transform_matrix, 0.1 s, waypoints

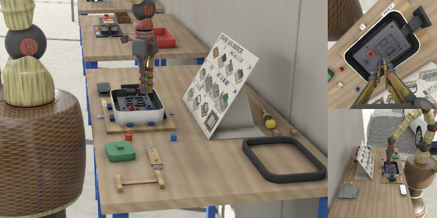R 421 -73 109, 0 -2 -100, 86 52 -1, 8. Base. Camera -467 -1617 658, 50 80 -33, 85 -53 1
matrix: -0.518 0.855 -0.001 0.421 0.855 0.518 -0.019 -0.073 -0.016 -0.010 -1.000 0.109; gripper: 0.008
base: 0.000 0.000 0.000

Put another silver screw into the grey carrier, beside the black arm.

matrix: -0.740 0.673 0.004 0.463 0.673 0.740 -0.005 0.013 -0.006 -0.001 -1.000 0.109; gripper: 0.005
base: 0.001 0.000 0.000
